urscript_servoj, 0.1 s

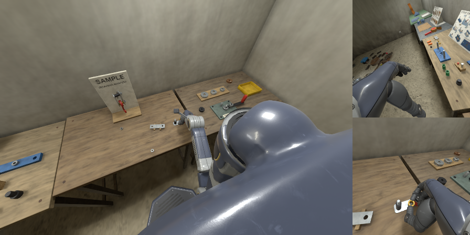R joints 52 -10 -25 110 -1 -55 38, 441 -333 881, 40 26 -88, 54 -84 0, 4, tips 18 32 106, 18 59 108, 6 44 65, -10 41 58, -21 41 53. L joints 99 103 -65 119 68 -107 107, 341 480 1214, 25 8 -97, -3 -100 -9, 96, tips 15 12 123, 21 -106 124, 4 -106 125, -13 -107 122, -28 -104 102. Torso joints 654. Base. Head -36 53. Camera 92 -43 1507, 49 -36 -80, -59 -81 0
servoj([0.9085, -0.1775, -0.4303, 1.9160, -0.0175, -0.9665, 0.6569]) # right
rq_move(244) # right
set_thumb([0.018, 0.032, 0.106]) # right
set_index([0.018, 0.059, 0.108]) # right
set_middle([0.006, 0.044, 0.065]) # right
set_ring([-0.010, 0.041, 0.058]) # right
set_little([-0.021, 0.041, 0.053]) # right
servoj([1.7204, 1.7964, -1.1297, 2.0826, 1.1944, -1.8605, 1.8602]) # left
rq_move(0) # left
set_thumb([0.015, 0.012, 0.123]) # left
set_index([0.021, -0.106, 0.124]) # left
set_middle([0.004, -0.106, 0.125]) # left
set_ring([-0.013, -0.107, 0.122]) # left
set_little([-0.028, -0.104, 0.102]) # left
set_torso([0.654])
set_base([0.000, 0.000, 0.0000])
set_head([-0.6346, 0.9197])

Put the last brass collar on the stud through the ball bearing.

servoj([0.9469, -0.1062, -0.3450, 1.8745, 0.1124, -0.9982, 0.5283]) # right
rq_move(255) # right
set_thumb([0.018, 0.035, 0.105]) # right
set_index([0.019, 0.055, 0.106]) # right
set_middle([0.006, 0.045, 0.065]) # right
set_little([-0.021, 0.041, 0.052]) # right
set_base([0.000, 0.000, -0.0001])
